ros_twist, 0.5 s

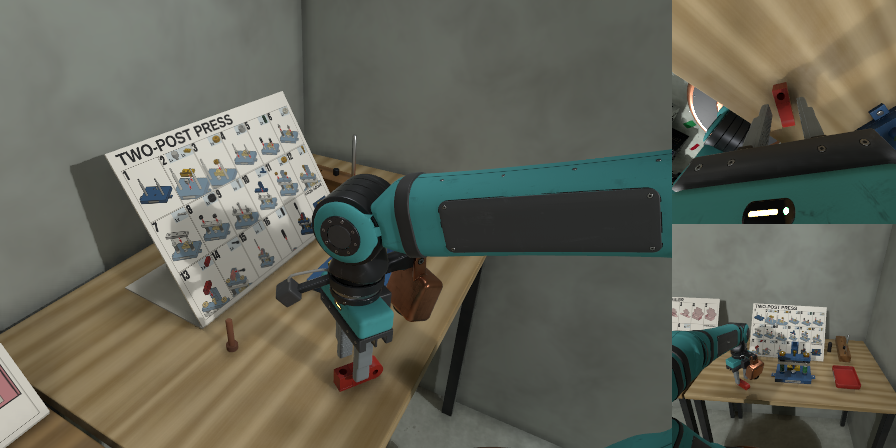R 330 -72 41, 0 0 -100, 65 -76 0, 36. Camera 245 383 530, 20 -84 -51, -97 -24 1

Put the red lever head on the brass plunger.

twist: {linear: {x: 0.000, y: 0.000, z: -0.025}, angular: {x: 0.00, y: 0.00, z: 0.00}}
gripper: {position: 0.036}
